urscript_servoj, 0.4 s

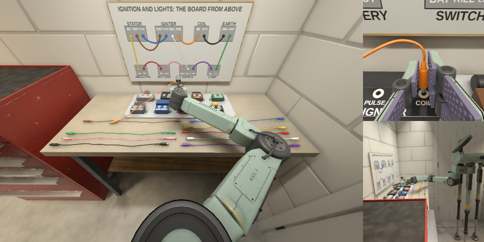R joints 55 86 -83 114 -157 64 71, 910 15 81, 96 0 -30, 0 -100 0, 11. Torso joints 483. Base. Head 0 43. Camera 239 0 438, 73 0 -68, 0 -100 0
servoj([0.9526, 1.5036, -1.4411, 1.9926, -2.7341, 1.1171, 1.2445])
rq_move(232)
set_torso([0.483])
set_base([0.000, 0.000, 0.0000])
set_head([0.0010, 0.7502])

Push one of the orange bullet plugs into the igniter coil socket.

servoj([0.9539, 1.5284, -1.4371, 1.9863, -2.6590, 1.1249, 1.2273])
rq_move(237)
set_torso([0.481])
